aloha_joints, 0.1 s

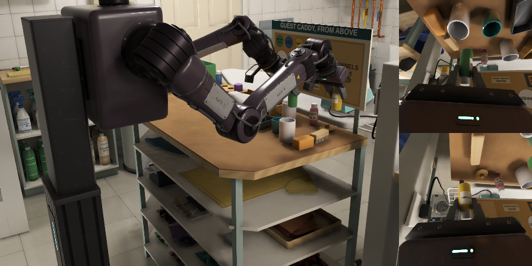R joints 43 -10 -9 72 4 -75 -5, 747 -71 162, 62 15 -77, -23 97 0, 30. L joints 62 21 -49 85 -73 -49 105, 656 38 167, 61 -19 -77, 29 96 -1, 30. Torso joints 750. Base. Camera -278 -1011 528, 45 83 -34, 87 -49 -4
[1.083, 0.366, -0.854, 1.482, -1.273, -0.861, 1.830, 0.27, 0.747, -0.175, -0.153, 1.256, 0.072, -1.317, -0.086, 0.27, 0.750, 0.000, 0.000, 0.000]

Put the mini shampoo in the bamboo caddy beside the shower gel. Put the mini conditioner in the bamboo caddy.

[1.110, 0.330, -0.864, 1.390, -1.250, -0.937, 1.879, 0.25, 0.748, -0.175, -0.153, 1.256, 0.072, -1.317, -0.086, 0.25, 0.750, 0.000, 0.000, 0.000]
